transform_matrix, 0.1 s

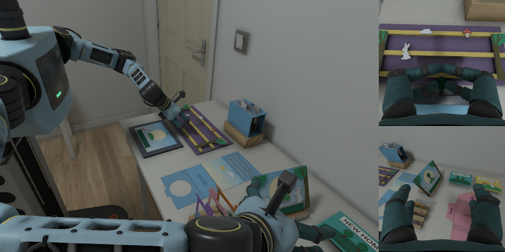R 580 -504 223, 73 45 -51, 52 -85 0, 112, tips 19 -66 131, 19 66 131, -19 66 131, -19 -66 131. L 524 104 32, 60 17 -78, 28 -96 0, 0, tips 19 7 108, 19 -7 108, -19 -13 109, -19 13 110. Base. Camera 363 -705 565, 19 81 -56, 98 -21 3
right matrix: 0.437 0.521 0.734 0.580 0.265 -0.854 0.448 -0.504 0.860 -0.001 -0.511 0.223; gripper: 0.112; thumb: 0.019 -0.066 0.131; index: 0.019 0.066 0.131; middle: -0.019 0.066 0.131; ring: -0.019 -0.066 0.131
left matrix: 0.752 0.275 0.599 0.524 0.216 -0.961 0.171 0.104 0.623 0.001 -0.782 0.032; gripper: 0.000; thumb: 0.019 0.007 0.108; index: 0.019 -0.007 0.108; middle: -0.019 -0.013 0.109; ring: -0.019 0.013 0.110
base: 0.000 0.000 0.000

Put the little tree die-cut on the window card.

right matrix: 0.437 0.520 0.734 0.580 0.264 -0.854 0.448 -0.504 0.860 -0.002 -0.511 0.223
left matrix: 0.756 0.283 0.591 0.465 0.220 -0.959 0.178 0.094 0.617 -0.005 -0.787 0.027; thumb: 0.019 0.006 0.108; middle: -0.019 -0.009 0.107; ring: -0.019 0.010 0.108
